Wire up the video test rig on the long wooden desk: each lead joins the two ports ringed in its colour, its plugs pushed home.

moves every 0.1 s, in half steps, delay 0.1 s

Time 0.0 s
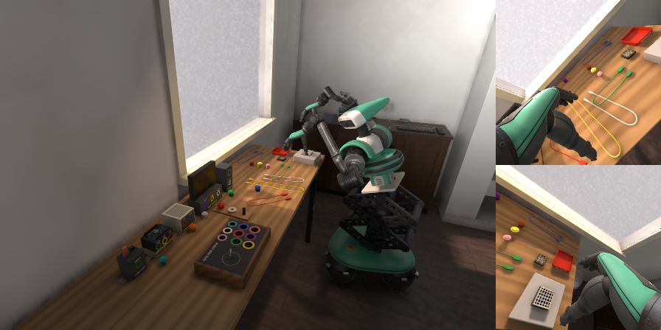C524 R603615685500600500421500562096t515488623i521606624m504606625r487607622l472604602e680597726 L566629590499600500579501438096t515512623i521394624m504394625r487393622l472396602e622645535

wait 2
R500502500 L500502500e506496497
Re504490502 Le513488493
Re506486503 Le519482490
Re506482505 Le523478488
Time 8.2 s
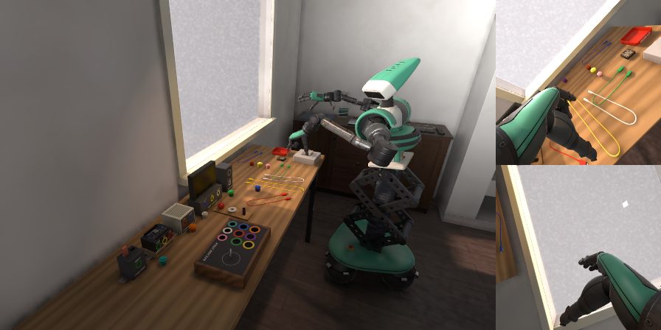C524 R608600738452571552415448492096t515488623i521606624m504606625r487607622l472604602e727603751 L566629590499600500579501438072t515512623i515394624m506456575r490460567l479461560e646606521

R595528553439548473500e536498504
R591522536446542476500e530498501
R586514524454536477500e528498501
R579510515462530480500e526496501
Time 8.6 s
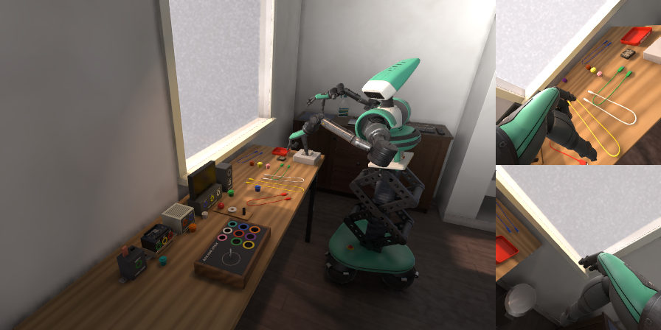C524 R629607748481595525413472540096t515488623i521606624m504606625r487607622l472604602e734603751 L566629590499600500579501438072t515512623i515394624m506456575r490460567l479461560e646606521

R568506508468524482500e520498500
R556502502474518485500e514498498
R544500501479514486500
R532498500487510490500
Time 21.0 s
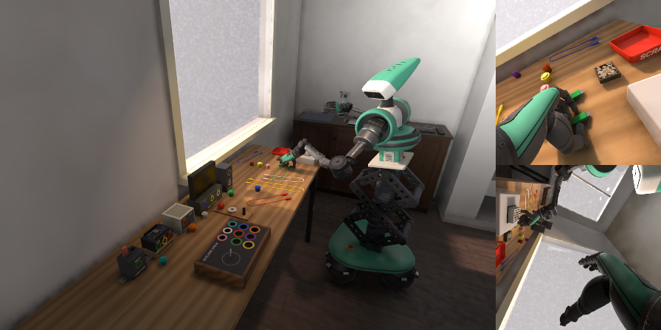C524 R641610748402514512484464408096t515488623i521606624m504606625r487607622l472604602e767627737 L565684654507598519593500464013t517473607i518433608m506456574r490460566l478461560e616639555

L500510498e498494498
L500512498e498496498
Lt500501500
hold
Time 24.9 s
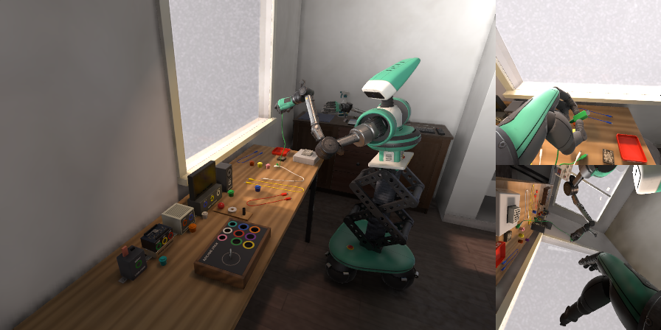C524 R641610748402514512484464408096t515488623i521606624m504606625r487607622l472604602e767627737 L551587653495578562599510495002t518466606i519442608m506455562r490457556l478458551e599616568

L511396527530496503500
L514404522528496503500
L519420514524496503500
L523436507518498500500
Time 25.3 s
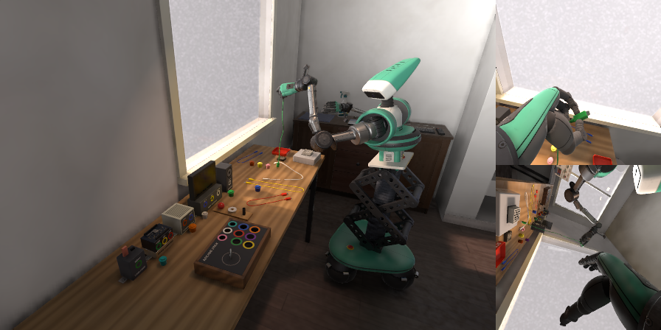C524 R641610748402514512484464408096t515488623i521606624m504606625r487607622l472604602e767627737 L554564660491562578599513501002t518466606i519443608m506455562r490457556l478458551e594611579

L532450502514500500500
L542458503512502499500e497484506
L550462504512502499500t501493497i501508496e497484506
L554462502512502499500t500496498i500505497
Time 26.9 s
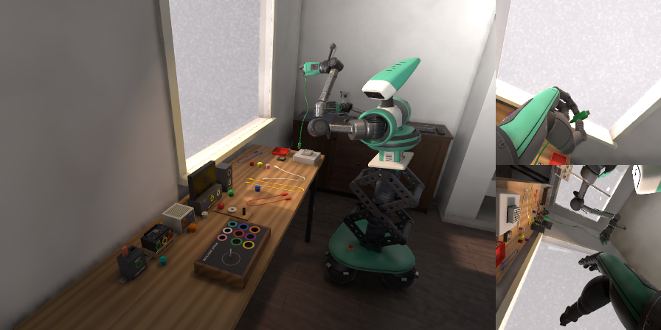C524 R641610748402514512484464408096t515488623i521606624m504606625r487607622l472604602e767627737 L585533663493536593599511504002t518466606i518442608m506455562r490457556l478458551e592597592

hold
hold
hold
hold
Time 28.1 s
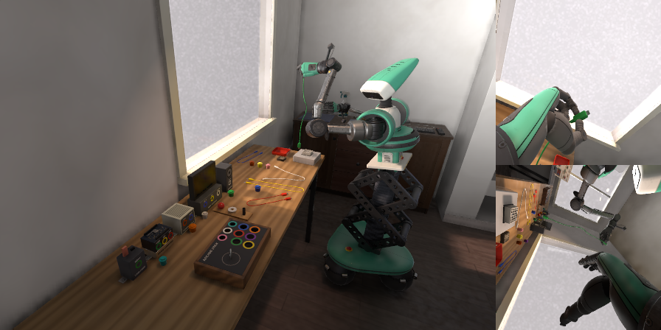C524 R633610742401513510486464408096t515488623i521606624m504606625r487607622l472604602e757627732 L578533655491536593599511505002t518466606i518442608m506455562r490457556l478458551e585598582

L498500498 B507537511
B508542512
B509547514
B510551515
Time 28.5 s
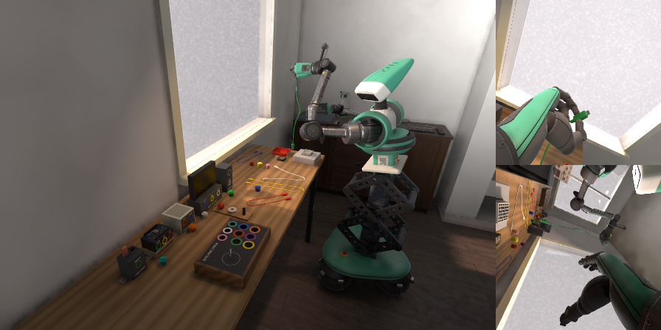C524 R619610730401513507489464407096t515488623i521606624m504606625r487607622l472604602e745627724 L566533642488536593599511508002t518466606i518442608m506455562r490457556l478458551e577597571

B511554516
B511558518
B511561519
B512564519
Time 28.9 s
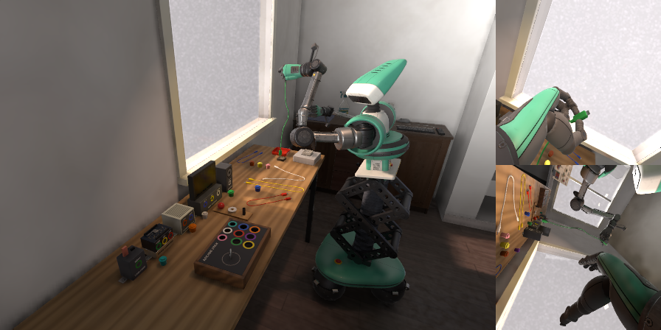C524 R592611706401514501494464407096t515488623i521606624m504606625r487607622l472604602e715627706 L545533616483536592598511514002t518466606i518442608m506455562r490457556l478458551e558598542

B513567520
B513569521
B513570521
B513571521
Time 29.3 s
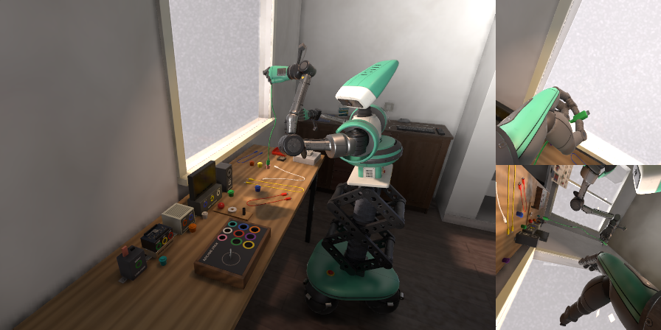C524 R565611678401514495500464407096t515488623i521606624m504606625r487607622l472604602e688627686 L523533585478536591597511520002t518466606i518442608m506455562r490457556l478458551e541598512

B513572522
B513573522
B514573522
B514572522
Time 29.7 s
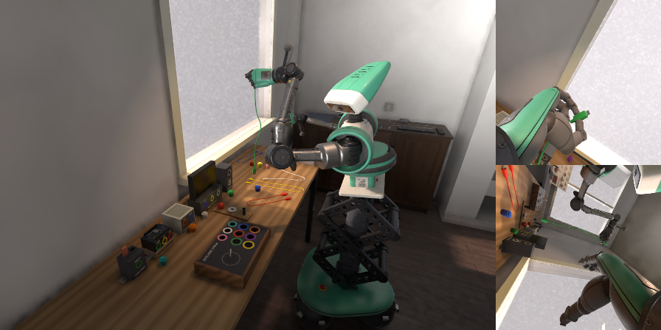C524 R542610651401514489505464407096t515488623i521606624m504606625r487607622l472604602e667627668 L505533556472536589596511525002t518466606i518442608m506455562r490457556l478458551e529598487

B513571521
B513569521
R503498499499500502500 B513567520
B512565520
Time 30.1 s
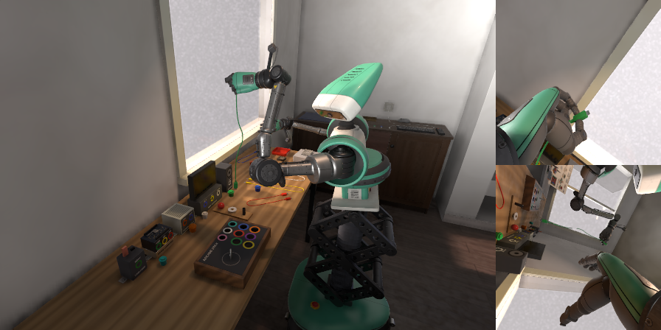C524 R516610619402514483511464407096t515488623i521606624m504606625r487607622l472604602e641627644 L486533521467536587594511532002t518466606i518442608m506455562r490457556l478458551e514598455

R501500503 B512563519
B512560518
B511557517
B510553516
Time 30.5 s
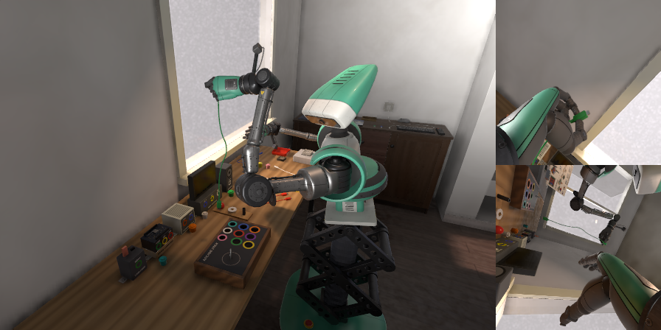C524 R494610585404513477517464408096t515488623i521606624m504606625r487607622l472604602e614628616 L470533485461536585592511538002t518466606i518442608m506455562r490457556l478458551e501598418

B509548515
B508544513
B508540512
B507535510
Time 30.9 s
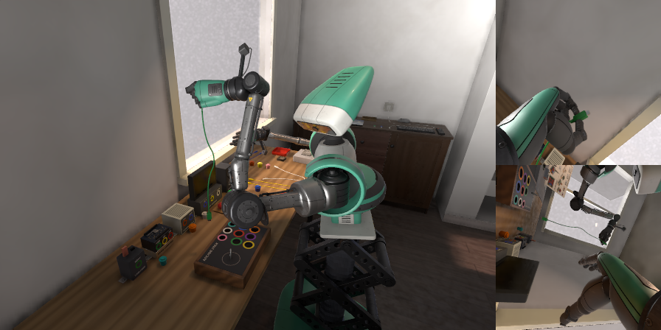C524 R480610562405513473521464409096t515488623i521606624m504606625r487607622l472604602e599628598 L461533461458536583590511541002t518466606i518442608m506455562r490457556l478458551e495598396

B506529509
B505524507
B504519506
B502514504
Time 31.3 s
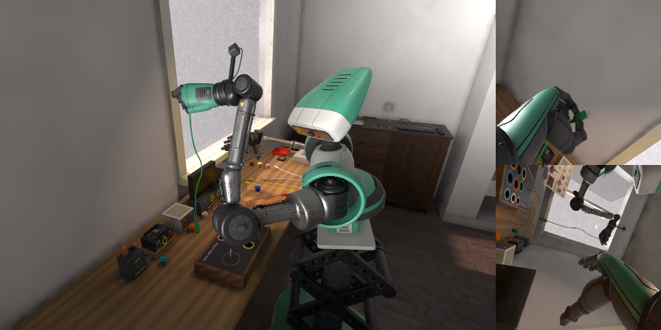C524 R473610548405513470523464410096t515488623i521606624m504606625r487607622l472604602e591628589 L456533447455536582589511544002t518466606i518442608m506455562r490457556l478458551e492598384

B501508503
hold
hold
hold
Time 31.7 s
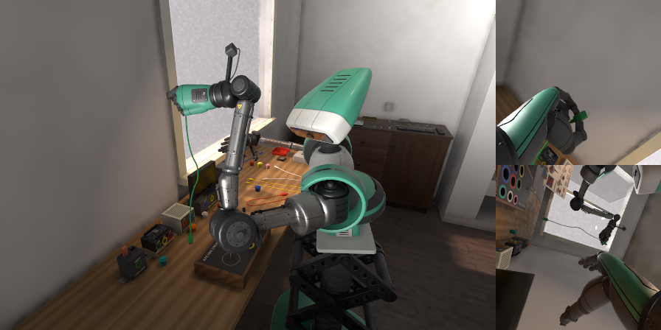C524 R471610544406513470524464410096t515488623i521606624m504606625r487607622l472604602e590628587 L455533443455536582589511544002t518466606i518442608m506455562r490457556l478458551e492598382

hold
hold
hold
hold
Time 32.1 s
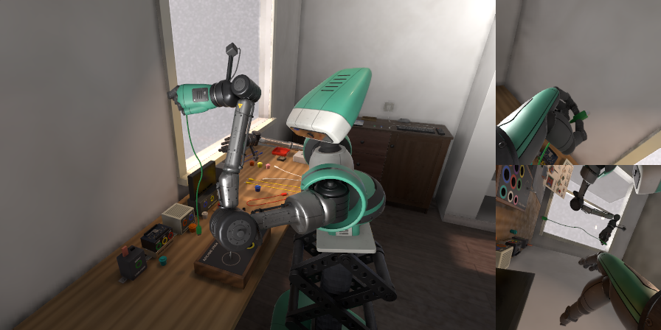C524 R471610545406513470524464410096t515488623i521606624m504606625r487607622l472604602e590628587 L455533443455536582589511544002t518466606i518442608m506455562r490457556l478458551e492598382

hold
hold
hold
hold
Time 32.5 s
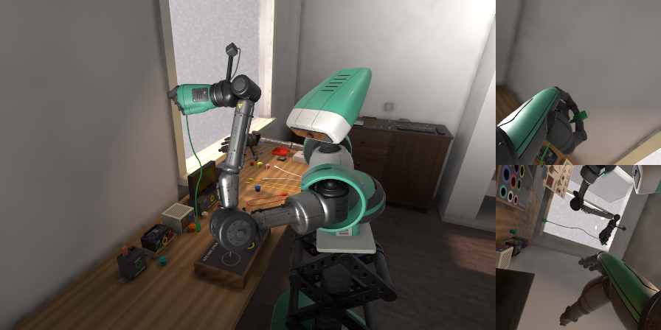C524 R471610545406513470524464410096t515488623i521606624m504606625r487607622l472604602e590628587 L455533444455536582589511544002t518466606i518442608m506455562r490457556l478458551e492598382

hold
R495500485502502497500e494504499 L499500495
R487502464504502493500e483510497 L497502486498500499500
R474502435506504490500e466508498 L492504470498502496500
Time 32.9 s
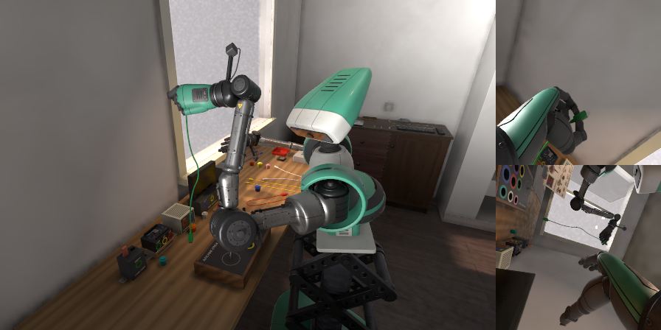C524 R470611542406515470523465409096t515488623i521606624m504606625r487607622l472604602e588629586 L455533443455536582589511544002t518466606i518442608m506455562r490457556l478458551e492598381

R465500411505508487500 L489506456496502495500t500497499i501506496
R460502396505510487500 L488506451496502495500
R459504394505510491500 L489508449496502495500
R457504393505508496500e421474499 L486508445496502495500
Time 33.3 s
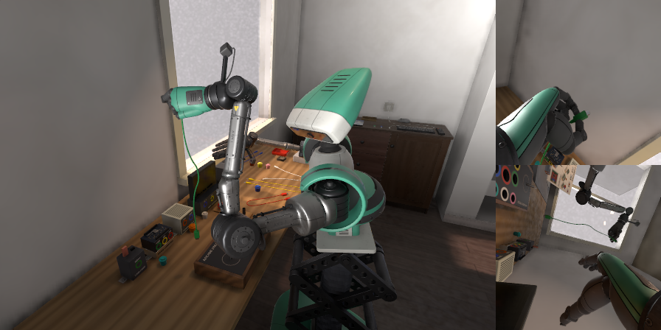C524 R463611526406524475516466407096t515488623i521606624m504606625r487607622l472604602e580627587 L453534435457539581590509543003t518466606i518443608m506455562r490457556l478458551e494599378

R458504395503508499500e417468494 L484508441494502494500
R464504408498506503500e426472491 L483510439494502494500
R471504420497504505500e436488482 L486510438496502495500
R474506424498502508500e440532464 L486510438496502495500
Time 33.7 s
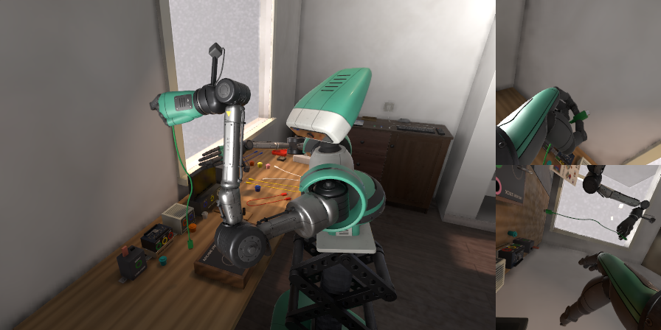C524 R454612504405524481510468406096t515488623i521606624m504606625r487607622l472604602e563621586 L450537422460544581591507541003t518467607i518443608m506455562r490457556l478458551e497601372

R470506414496500511500e438578437 L480510425497504493500
R466508409493502512500e440596417 L476514408497504493500
R470504426494502510500e455574427 L473518397497504493500
R482502449498502508500 L474518396499504495500t500495498
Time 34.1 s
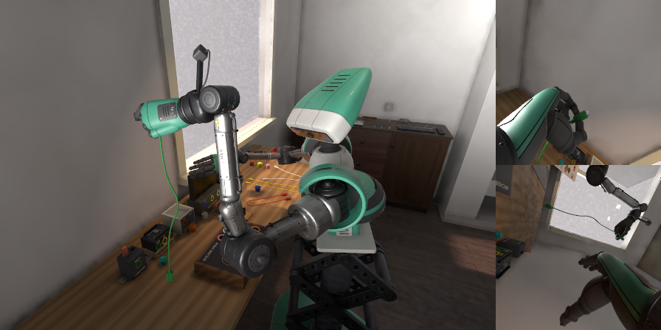C524 R447613484403516481512464407096t515488623i521606624m504606625r487607622l472604602e547637570 L445540403465548581592504538003t518467607i518443608m506455562r490457556l478458551e502602365

R491502476499500506500 L476516399500504496500
L475514401502504497500t500494497i501507496
R502500501 L475516398504502500500t500493497i501508496
L475518398506502501500t501492496i502509495
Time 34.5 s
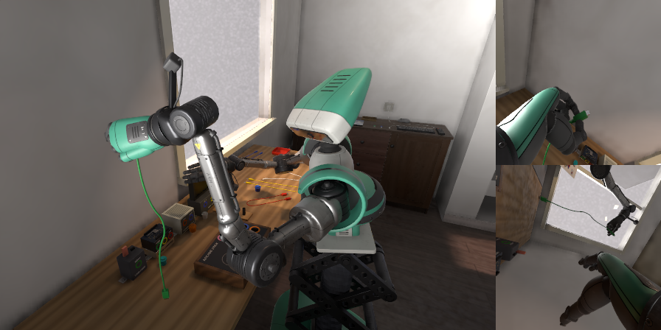C524 R445613479403513481513464408096t515488623i521606624m504606625r487607622l472604602e546639567 L440544383470548582594500534003t518466606i518443608m506455562r490457556l478458551e505602362

L476520399508500502500t501491496i502510494
L476522404507500504500t501490495i502511493
L479526418505500503500
L482530433503502499500
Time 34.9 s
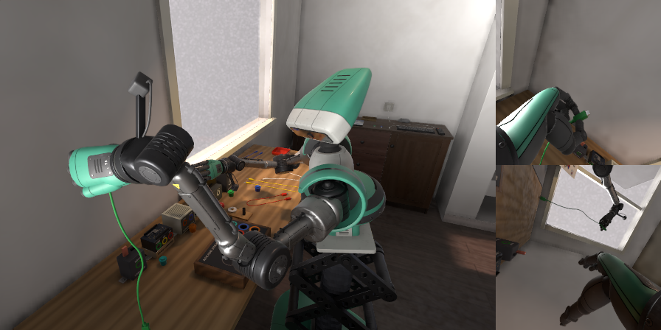C524 R445614479403513481513464408096t515488623i521606624m504606625r487607622l472604602e546639567 L435548362470543585595500533002t518466606i518443608m506455562r490457556l478458551e508599359

L484536446502502501500
L486540454
L486540461
L486536468502500501500
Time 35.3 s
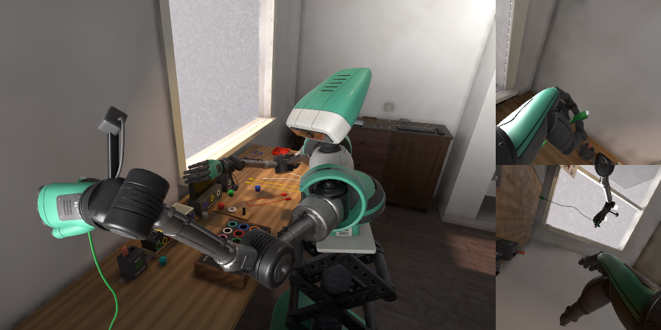C524 R445614479403513481513464408096t515488623i521606624m504606625r487607622l472604602e546639567 L432556349472541587595500531002t518466606i518443608m506455562r490457556l478458551e510598357

L485538486497500501500t500491495i502509494
L486542508494502499500t500492496i502508495
L487544525490502497500t500494497
L489546533489502496500t500496498i501505497
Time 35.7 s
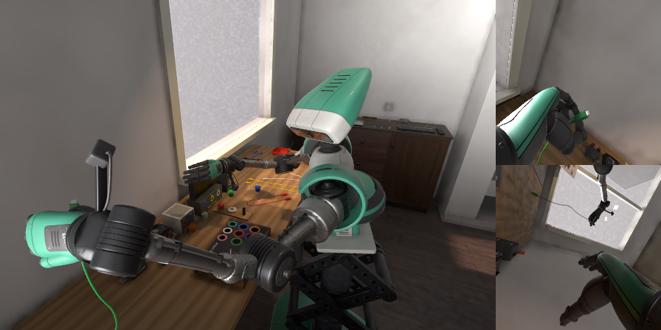C524 R445614479403513481513464408096t515488623i521606624m504606625r487607622l472604602e546639567 L428566346473543586595501530002t518466606i519443608m506455562r490457556l478458551e511603357

L495530525
L499510509497502498500
hold
hold
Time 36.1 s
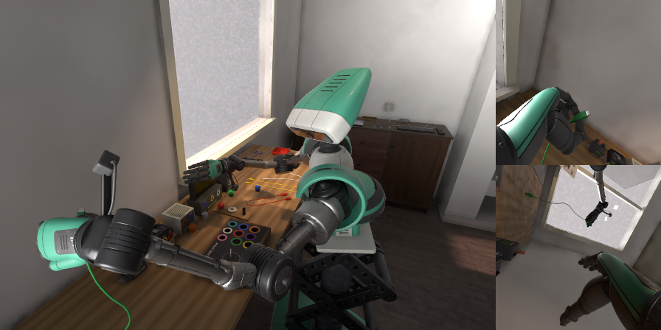C524 R445614479403513481513464408096t515488623i521606624m504606625r487607622l472604602e546639567 L427572350474548584596501529002t518466606i519442608m506455562r490457556l478458551e511606357

hold
hold
hold
L495520520495502497500
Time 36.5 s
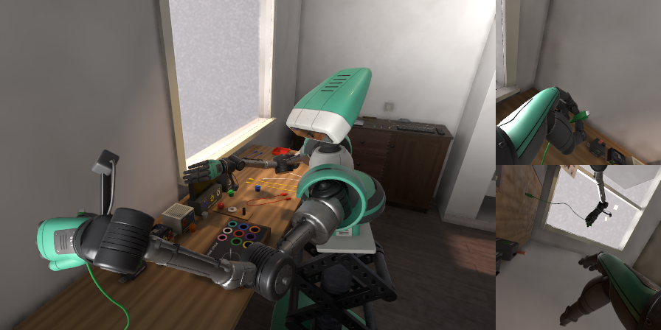C524 R445614479403513481513464408096t515488623i521606624m504606625r487607622l472604602e546639567 L427572350475548584596500529002t518466606i519442608m506455562r490457556l478458551e511606357

L489542542489502496500
L484552558485502493500
L484550562484502492500i501506497
L482548564481500493500
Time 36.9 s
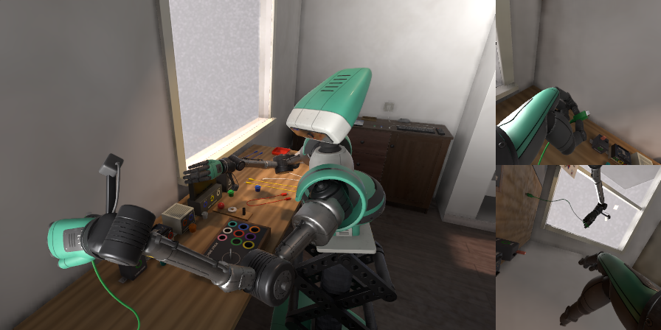C524 R445614479403513481513464408096t515488623i521606624m504606625r487607622l472604602e546639567 L425579358477554581596499528002t518466606i519442608m506455562r490457556l478458551e511612358

L483548567483500494500i501505497
L482552569483502494500
L483554567483500494500
L484558565481498493500t501496498
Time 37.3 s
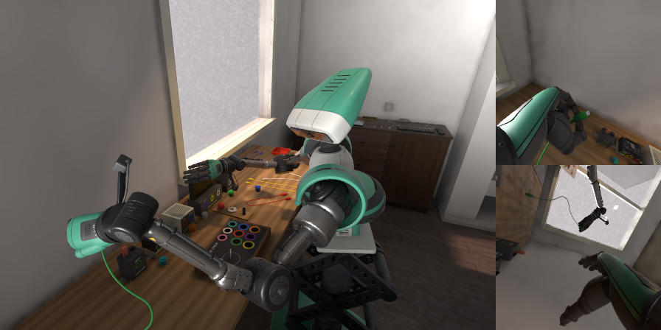C524 R445614479403513481513464408096t515488623i521606624m504606625r487607622l472604602e546639567 L420592374481567571596498528002t518466606i519442608m506455562r490457556l478458551e511622361

L487560564479496492500i501506497
L493566561479492488500i501505497
L500572558480486486500
L502574555480482486500i500506497
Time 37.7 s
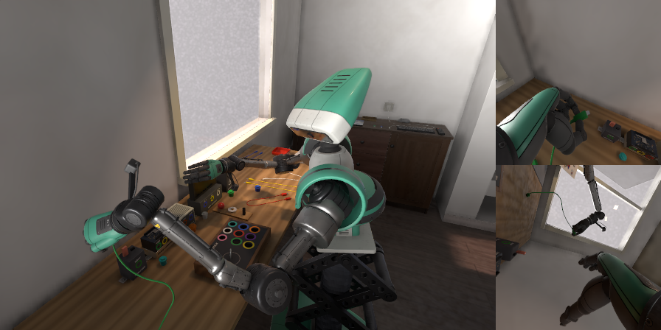C524 R445614479403513481513464408096t515488623i521606624m504606625r487607622l472604602e546639567 L418607387483579559594495533002t518466606i519443608m506455562r490457556l478458551e512627363

L505576554480478486500t500494497i500507496
L506578552480476486500t500495498i501506497
L509580552481474489500t500494497i501507496
L515584549481470489500t501493497i502508496
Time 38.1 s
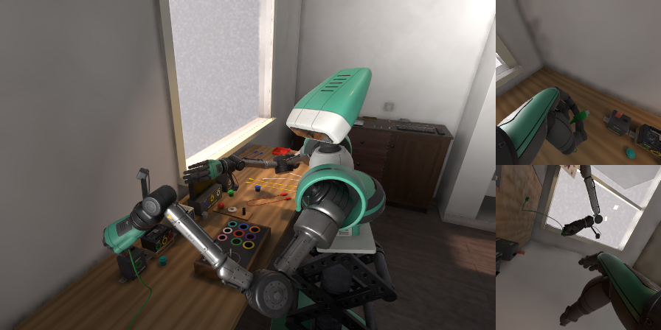C524 R445614479403513481513464408096t515488623i521606624m504606625r487607622l472604602e546639567 L418622396483587546588492548002t518466606i518443608m506455562r490457556l478458551e513631365

L520588545482466487500t500494497i501507496
L523586539484464488500t500493497
L524584538486466489500t501492496i502509495
L525580536487470490500t501493497i502508496
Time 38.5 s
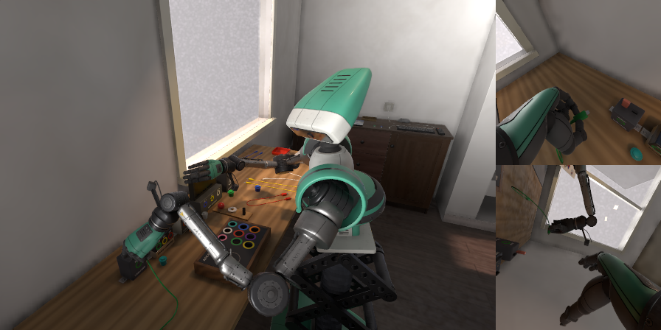C524 R445614479403513481513464408096t515488623i521606624m504606625r487607622l472604602e546639567 L422643406481594527570493571002t518466606i518443608m506455562r490457556l478458551e513638371

L524576533489474491500t500496498i501505497e497522528
L520568528490476494500e496520526
L518560525490476497500e497520528
L516550524492480498500
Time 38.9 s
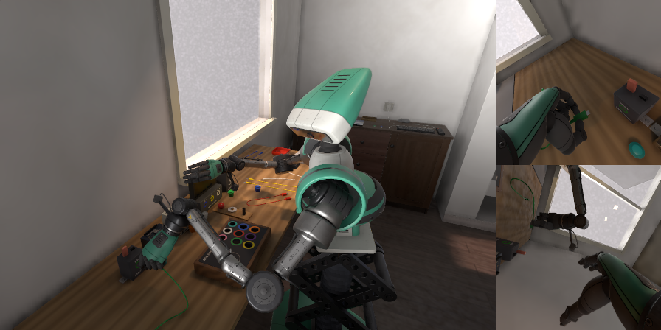C524 R445614479403513481513464408096t515488623i521606624m504606625r487607622l472604602e546639567 L427659413482597516554496584002t518466606i519443608m506455562r490457556l478458551e512644377

R500498500 L514540520494486499500
L511536516496492500500
L511530513
L508522510498498499500
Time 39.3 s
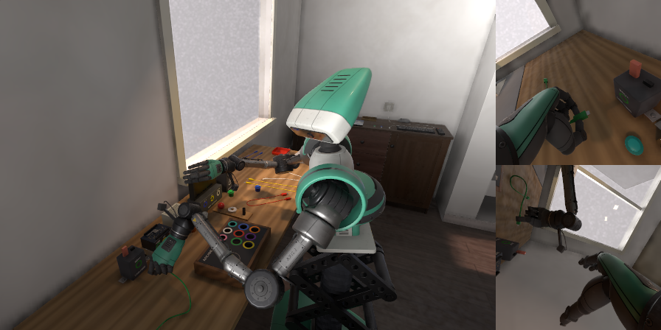C524 R445614479403513481513464408096t515488623i521606624m504606625r487607622l472604602e546639567 L429667416481598510546500589002t518466606i519442608m506455562r490457556l478458551e512646380

L504514505
L502506504
hold
hold
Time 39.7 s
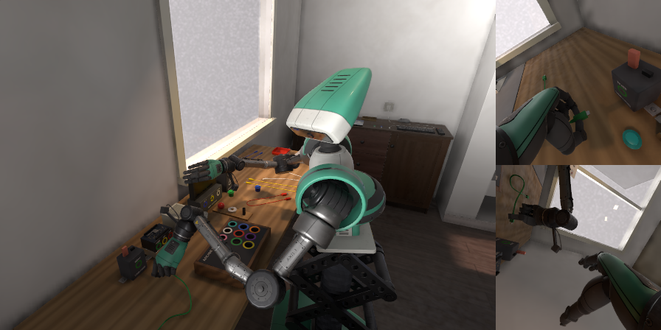C524 R445614479403513481513464408096t515488623i521606624m504606625r487607622l472604602e546639567 L431671418481598509545500589002t518466606i519442608m506455562r490457556l478458551e513648382

hold
L490500501496500502500
L479502504491500507500
L467506508485500510500
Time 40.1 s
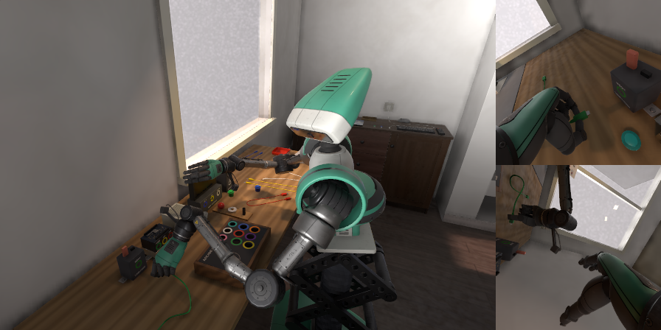C524 R445614479403513481513464408096t515488623i521606624m504606625r487607622l472604602e546639567 L429671418480598507545503589002t518466606i519442608m506455562r490457556l478458551e513647382

L460508509481500512500
L464506506483500513500
L474504505489500510500t501494497i501507496
L486502503494500506500t501495498i501506497
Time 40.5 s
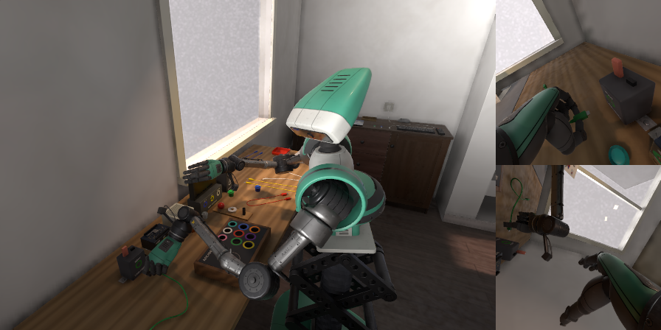C524 R445614479403513481513464408096t515488623i521606624m504606625r487607622l472604602e546639567 L421673419472596495544518588002t518466606i518442608m506455562r490457556l478458551e509646388

Lt501496498i501505497
Lt500496498
hold
hold
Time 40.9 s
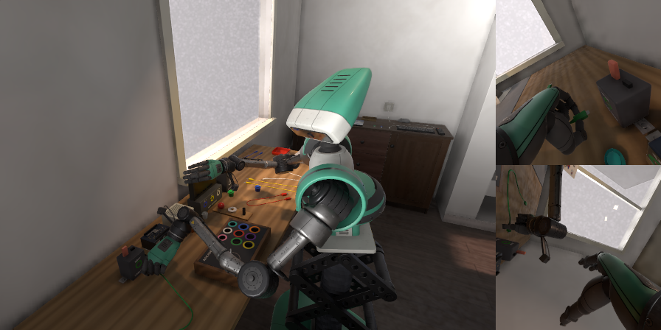C524 R445614479403513481513464408096t515488623i521606624m504606625r487607622l472604602e546639567 L420673419471595494544519588002t518466606i518442608m506455562r490457556l478458551e508646388

hold
hold
L491500504
L479500508
L469500512
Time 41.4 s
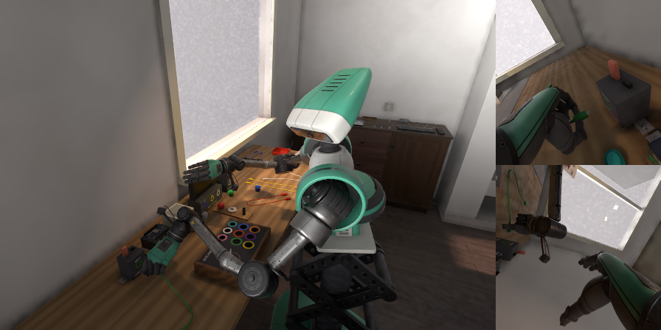C524 R445614479403513481513464408096t515488623i521606624m504606625r487607622l472604602e546639567 L419673420471595494544519588003t518466606i518442608m506455562r490457556l478458551e507646390

L466500514
L474502512
L486500508
L496500502
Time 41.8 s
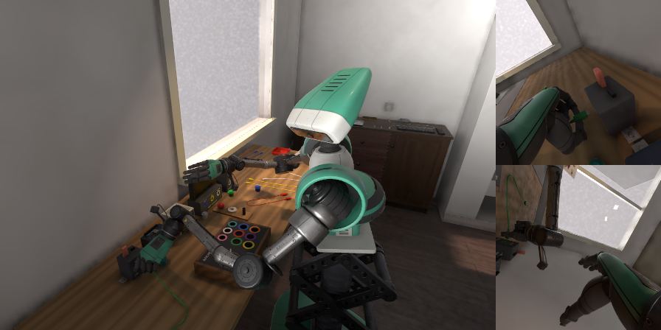C524 R445614479403513481513464408096t515488623i521606624m504606625r487607622l472604602e546639567 L412673422471596494544519588003t518466606i518442608m506455562r490457556l478458551e504645395

hold
hold
L496500502
L492500505e493492503
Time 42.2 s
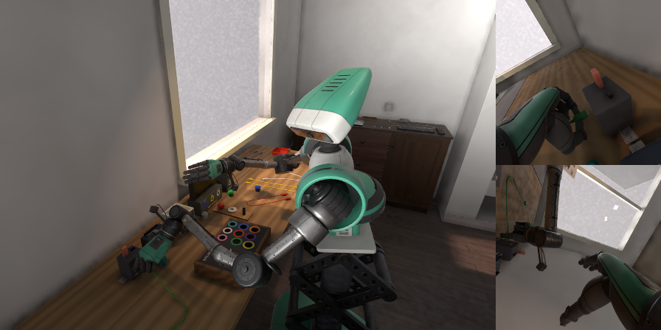C524 R445614479403513481513464408096t515488623i521606624m504606625r487607622l472604602e546639567 L412674423471595494544519588003t518466606i518442608m506455562r490457556l478458551e504645395

L491500507
L491500507
L491498507
L489498507t501495498i501506497
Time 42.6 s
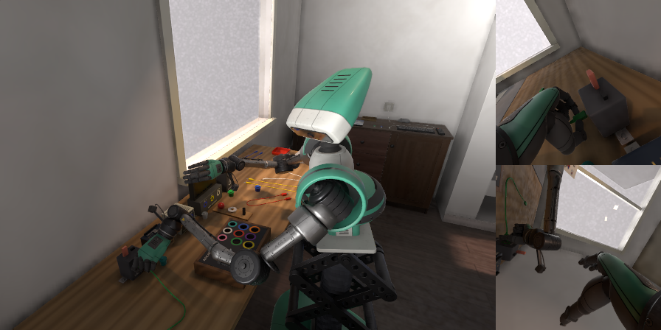C524 R445614479403513481513464408096t515488623i521606624m504606625r487607622l472604602e546639567 L410674424471596494544519588002t517466606i518442608m506455562r490457556l478458551e503643396

L489498507500498500500t501494497i501507496
L490500508t502493497i502508496
L494500506t502492496i502509495
Lt502491496i502510495
